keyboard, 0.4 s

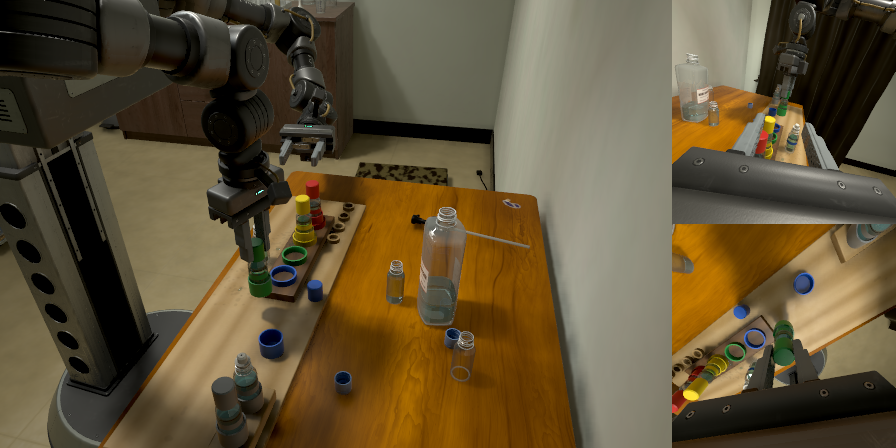R -132 448 619, 0 100 0, -60 0 -80, 25. L -81 431 890, -14 0 -99, -99 0 14, 52. Base. Camera 590, -1 55 84, 100 2 0

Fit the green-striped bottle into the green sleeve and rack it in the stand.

R> d31 w80 q12 x16
